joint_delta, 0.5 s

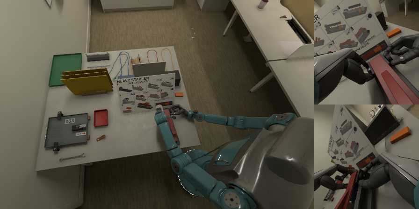R joints 21 9 -38 69 72 6 49, 567 -17 904, 47 88 0, 85 -45 -26, 16, tips 14 25 124, 18 67 125, 7 45 69. L joints 48 3 -28 59 34 -62 -5, 605 54 911, -8 -14 -99, -88 47 0, 8, tips 17 -31 124, 17 -63 125, 7 -45 63. Torso joints 389. Base. Camera 362 402 1966, 27 -32 -91, -69 -72 5

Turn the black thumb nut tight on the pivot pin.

R501501499500500500501484t494517499i507483498m500500500 L500499500500500500501492t503476491i503524491m500500500 B500500500
